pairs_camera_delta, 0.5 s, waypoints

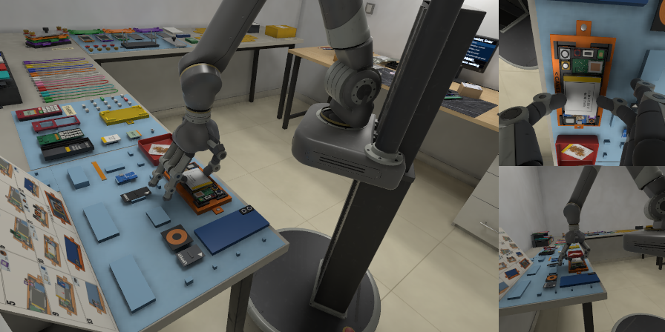R -146 29 815, -14 81 56, -78 26 -57, 50, tips 0 -38 162, 30 95 177, 0 35 163, -30 105 172. Base. Camera 534, 10 -82 -56

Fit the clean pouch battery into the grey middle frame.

position x=+1 y=+6 z=+5 grip=-16 thumb thumb_x=+0 thumb_y=+8 thumb_z=-3 index index_x=+0 index_y=+0 index_z=+0 middle middle_x=+0 middle_y=-11 middle_z=-4 ring ring_x=+0 ring_y=+0 ring_z=+0 | base forward=+0 left=+0 turn_left=+0.0
